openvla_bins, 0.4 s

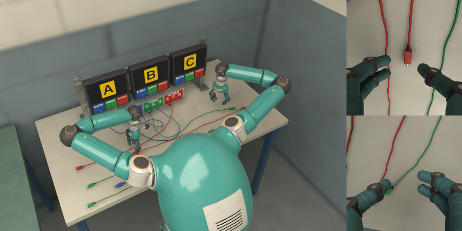R 261 -83 1723, 5 64 76, -81 -42 41, 40, tips 0 -29 145, 12 27 146, -12 28 146. L -202 160 1569, -9 74 67, 46 63 -63, 40, tips 0 29 145, 12 -28 146, -12 -28 147. Base. Camera 2087, -2 -71 -70

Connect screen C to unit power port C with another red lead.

210 124 158 128 170 170 79 128 128 128 128 128 128 128 128 128 128 128 128 128 128 128 81 128 128 128 128 128 128 128 128 128 128 128 128
